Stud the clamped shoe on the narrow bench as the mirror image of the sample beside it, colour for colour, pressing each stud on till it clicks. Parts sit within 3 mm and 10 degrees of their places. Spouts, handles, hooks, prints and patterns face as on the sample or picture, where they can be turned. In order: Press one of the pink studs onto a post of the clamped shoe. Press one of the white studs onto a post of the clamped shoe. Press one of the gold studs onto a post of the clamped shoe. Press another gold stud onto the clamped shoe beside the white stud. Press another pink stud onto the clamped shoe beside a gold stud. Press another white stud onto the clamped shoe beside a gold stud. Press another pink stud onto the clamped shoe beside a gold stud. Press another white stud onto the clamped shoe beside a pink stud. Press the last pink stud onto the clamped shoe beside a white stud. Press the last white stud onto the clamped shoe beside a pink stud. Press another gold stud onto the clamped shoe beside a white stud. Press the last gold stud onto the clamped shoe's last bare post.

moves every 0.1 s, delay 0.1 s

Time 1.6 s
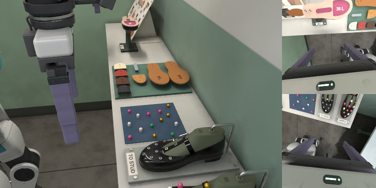C533 R464571343500600500524500403128e410477299 L443571550500600500524500403128e370496537

hold
B500500504
B500500513
B500500526
R500500501 L499500501 B500500539
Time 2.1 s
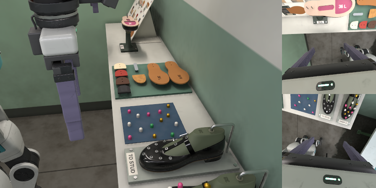C533 R467571348500600500528500404128e414477301 L437571553500600500528500404128e364496538

B500500550
R500500501 L499500501 B500500558
B500500565
R500500501 L499500500 B500500570
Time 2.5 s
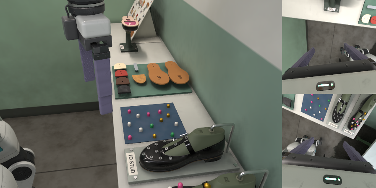C533 R476571369500600500544500410128e432477313 L410571566500600500544500410128e341496538

B500500573
B500500573
B500500571
L500500500 B500500566
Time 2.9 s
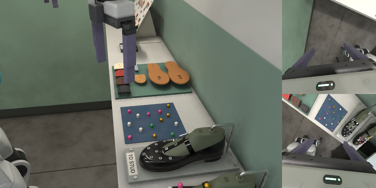C533 R481571397500600500563500423128e451477334 L373571574500600500563500423128e311496531

B500500558
B500500549
L501500500 B500500539
R501500499 B500500527
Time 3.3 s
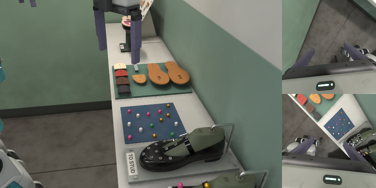C533 R481571417500600500575500434128e461477350 L346571575500600500575500434128e292496523

L501500500 B500500514
R501500499 L502500499
R500500499
hold
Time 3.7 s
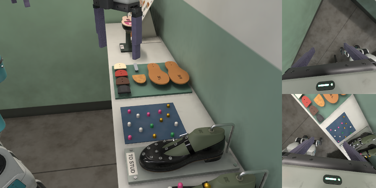C533 R481571420500600500576500435128e463477352 L342571575500600500576500436128e290496521

hold
hold
R500502500 L500502500
R500507500e500507500 L500507500e500507500
R500515500e500515500 L500514500e500515500
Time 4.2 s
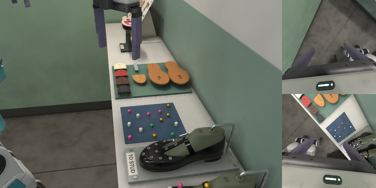C533 R481572420500600500576500435128e463478352 L342572575500600500576500435128e290497522

R500521500e500520500 L500521500e500520500
R500525500e501522501 L500525500e500522500
R500524500e501522501 L500525500e500522500
R500522500e501521500 L500522500e500522500
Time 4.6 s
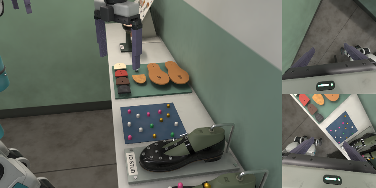C533 R481582420500600500576500435128e463488352 L342582575500600500576500435128e290507522

R500520500e500520500 L500519500e500520500
R500519500e500520500 L500519500e500520500
R500519500e500520500 L500519500e500520500
R500519500e500520500 L500519500e500520500
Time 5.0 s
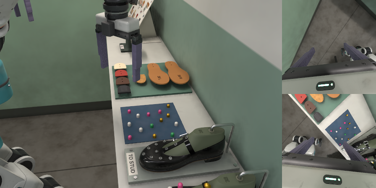C533 R481591420500600500576500435128e463497352 L342591575500600500576500435128e290516522

R500519500e499519500 L500519500e500519500
R500515500e498519499 L500515500e500518499
R500508500e498514498 L500508500e500513499
hold
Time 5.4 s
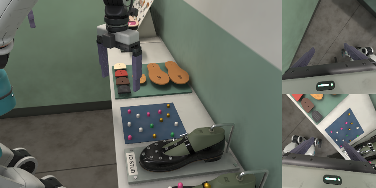C533 R481598420500600500576500435128e463504352 L342598575500600500576500436128e290524521

hold
hold
hold
hold
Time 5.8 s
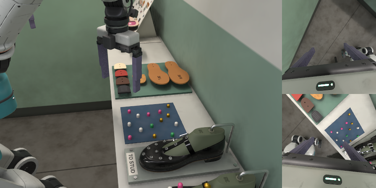C533 R481598420500600500576500435128e463504352 L342598575500600500576500436128e290524521

R502505493500503500460 L500501500
R504509486500507500460
R506513480500511500460
R506516476500514500500
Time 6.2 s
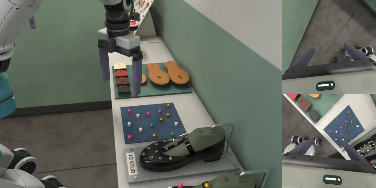C533 R482601416500600500571500430128e462506347 L342598575500600500576500436128e290524521

R506516476500516500460
R506516477500516500460
R506516478499516500460e494499492
R506515479499516500460
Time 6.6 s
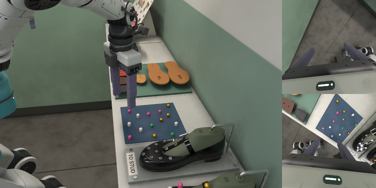C533 R484608405499600501552501415056e460508341 L342598575500600500576500436128e290524521

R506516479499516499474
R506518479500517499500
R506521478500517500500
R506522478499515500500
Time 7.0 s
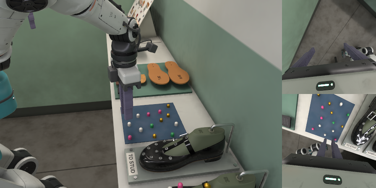C533 R487616396500600500529500404021e458509338 L342598575500600500576500436128e290524521

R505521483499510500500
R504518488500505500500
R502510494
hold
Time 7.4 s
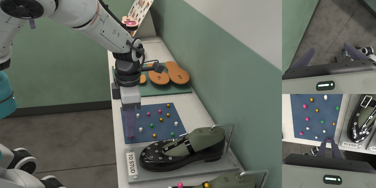C533 R489625389500600500516500401021e459511338 L342598575500600500576500436128e290524521

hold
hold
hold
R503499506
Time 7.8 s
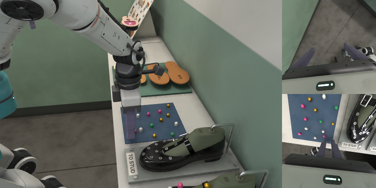C533 R489625389500600500516500401021e459511338 L342598575500600500576500436128e290524521

R506498513
R507496516e509502510
R507495515
R505497509
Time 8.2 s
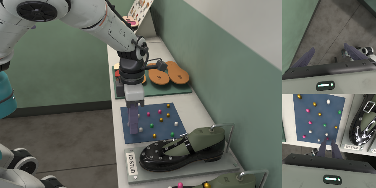C533 R492623395500600500516500401021e463512341 L342598575500600500576500436128e290524521

hold
hold
hold
R499505500
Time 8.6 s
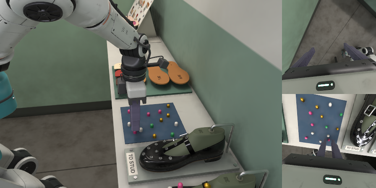C533 R492623396500600500516500401021e463512341 L342598575500600500576500436128e290524521

R499511500
R500512500
R501510500
hold
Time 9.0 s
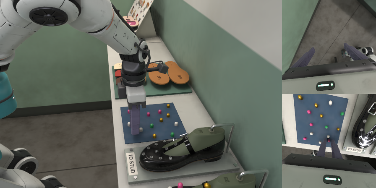C533 R492628396500600500516500401021e466514342 L342598575500600500576500436128e290524521

R500501500
hold
R500500500500500500479
hold
hold
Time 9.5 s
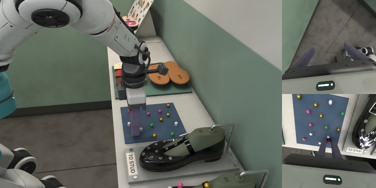C533 R492628396500600500516500401015e466515342 L342598575500600500576500436128e290524521

hold
hold
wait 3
R500492498500500499500
R500483494500500498500
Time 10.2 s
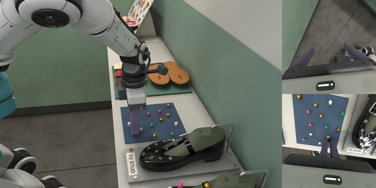C533 R492627395500600500516500401010e465514342 L342598575500600500576500436128e290524521

R501478481501500493500
R503478468502500488500
R503479461502500484500
R503481458502500483500e446485470
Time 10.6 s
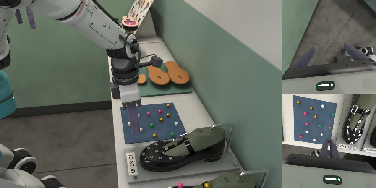C533 R493617383517598503516500401010e448503334 L342598575500600500576500436128e290524521

R503483457502500483500e444502460
R504487458502501484500e445512461
R505493467501501489500e459516471
R505499477500500494500e476516481
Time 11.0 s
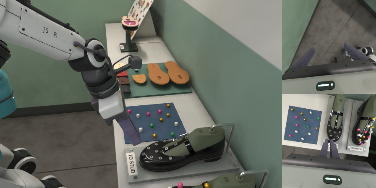C533 R495611366539592507516501401010e425507318 L342598575500600500576500436128e290524521

R503501488499500497500e490509490
Re498502497
R500500500
hold
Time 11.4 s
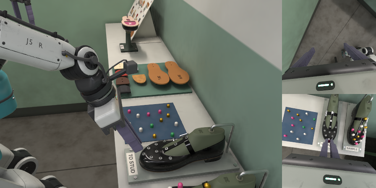C533 R495611363542591506516499401010e422509315 L342598575500600500576500436128e290524521

R501501500
R503506500
R505511501
R506511501
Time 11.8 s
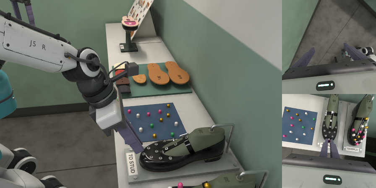C533 R497614363542591506516499401010e425510315 L342598575500600500576500436128e290524521

R504509500
R503507500
R503506501
R503507501
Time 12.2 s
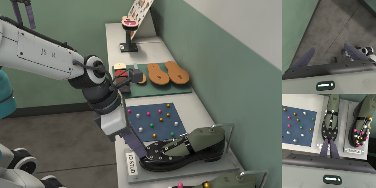C533 R498617363542591506516499401010e428512315 L342598575500600500576500435128e290524521

R505510501
R506513501
R507515501
hold
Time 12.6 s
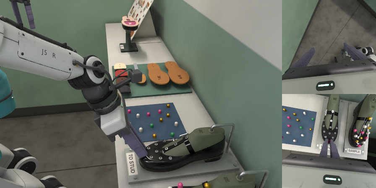C533 R498617363543590506516499401010e429513315 L342599575500600500576500435128e290524521

hold
hold
R503508500501500501510
R500502500501500501506
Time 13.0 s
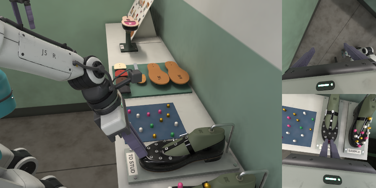C533 R498617363543590506515499401010e429512315 L342599575500600500576500436128e290524521

R500500500
hold
hold
hold
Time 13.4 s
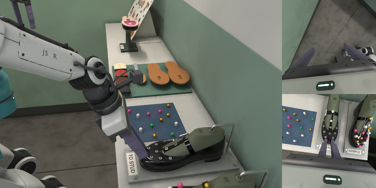C533 R498617363542591506516500401016e428512315 L342598575500600500576500436128e290524521

hold
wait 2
R497494500
R495489502500500501505
R495491512499500503500
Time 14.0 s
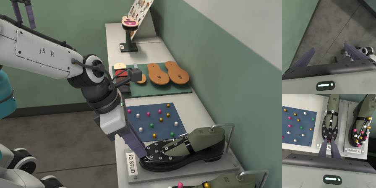C533 R497615364542591506516500401016e426510315 L342598575500600500576500436128e290524521

R497496522499500507500
R499502532499500511500
R501506538498500513500
R502508541497500515500
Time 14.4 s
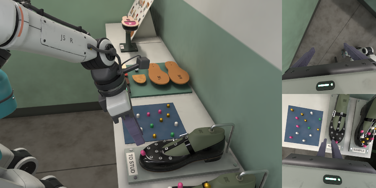C533 R497615377528596504516499401021e441514319 L342598575500600500576500436128e290524521

R502510540498500515500
R501512539498499514500
R502512536498499513500
R501513527499500510500
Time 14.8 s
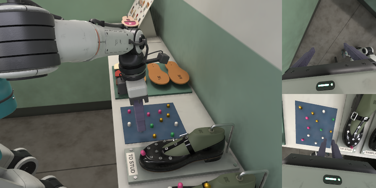C533 R497619394505600500516499401021e465534327 L342598575500600500576500436128e290524521

R501513516500500505500
R501507507500500501500
hold
R500500501
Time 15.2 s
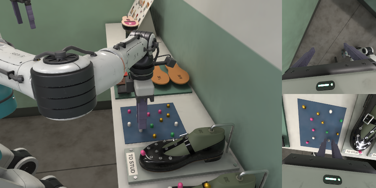C533 R498623398500600499516499401021e469546329 L342598575500600500576500436128e290524521

hold
R500501501
R500505500
R500510499
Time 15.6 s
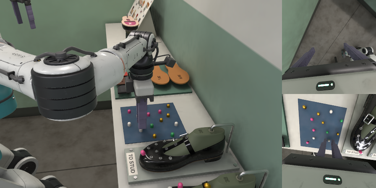C533 R498624398500600500516500401021e469546330 L342598575500600500576500436128e290524521

R500511499
R500510500
R500506500
hold
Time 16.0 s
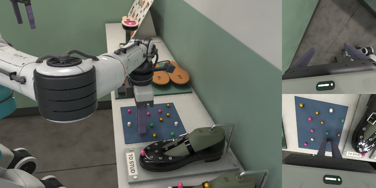C533 R498628398500600500516500401021e470547330 L342598575500600500576500436128e290524521

hold
R500500500500500500479
hold
hold
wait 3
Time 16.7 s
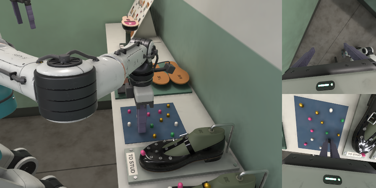C533 R498628398500600500516500401009e470547330 L342598575500600500576500436128e290524521

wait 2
R500492499
R500484496
R502478485
R505476472
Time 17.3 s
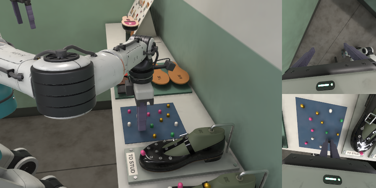C533 R498623397500600500516500401009e467539328 L342598575500600500576500436128e290524521

R507475463
R508477459
R507480459500500500500
R507484461500500500500
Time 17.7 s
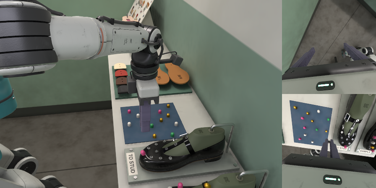C533 R501613380501600500516500401009e454522323 L342598575500600500576500436128e290524521

R505491470
R503498480
R502501490
hold
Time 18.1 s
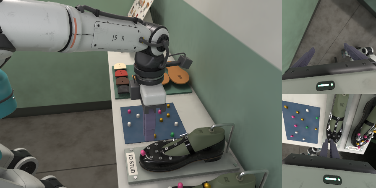C533 R503610368501600501516500401009e449519320 L342598575500600500576500436128e290524521

hold
hold
R500508500
R501515500
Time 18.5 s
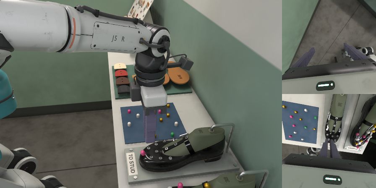C533 R503610368501600500516500401009e449520321 L342598575500600500576500436128e290524521

R501514501
R500510500
R499508500
R500508500
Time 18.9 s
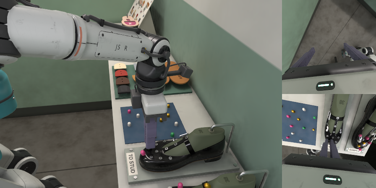C533 R503616368501600500516500401009e451521321 L342598575500600500576500436128e290524521

R500508500
R500511500
R500514500
R500517500
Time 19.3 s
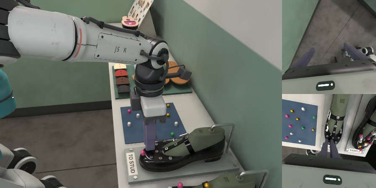C533 R503616368501600500516500401009e451521321 L342599575500600500576500435128e290524521

R500517500
hold
hold
R500509500501500501510
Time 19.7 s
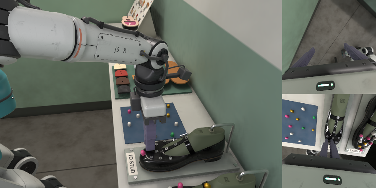C533 R503617368501600500516500401009e451522321 L342599575500600500576500435128e290524521

R500502500501500501506
R500501500
R500500500
hold
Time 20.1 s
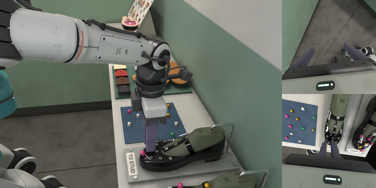C533 R503617368500600501516501401015e451522321 L342598575500600500576500436128e290524521

hold
hold
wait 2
R500494500
R501488503500500500505
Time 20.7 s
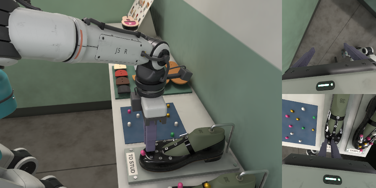C533 R503616368500600501516501401015e450521321 L342598575500600500576500436128e290524521

R503488511
R504493521499501500500
R506501532499502500500
R508507538500503500500
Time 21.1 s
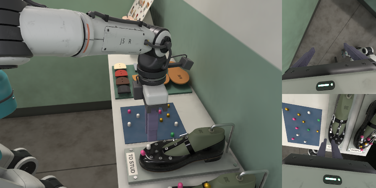C533 R505612377501600500514500401020e456524323 L342598575500600500576500436128e290524521

R508515536
R507521530500502500500
R504522519
R501518509500501500500
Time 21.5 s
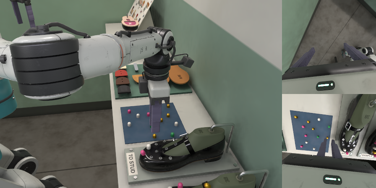C533 R507621390500600499511499401020e467539328 L342598575500600500576500436128e290524521

R500510503
hold
R501500500
hold
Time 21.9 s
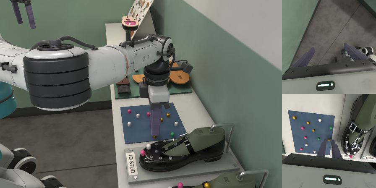C533 R508623391500600500510500401020e468541329 L342598575500600500576500436128e290524521

R500501500
R500505500
R500509500
R500511500
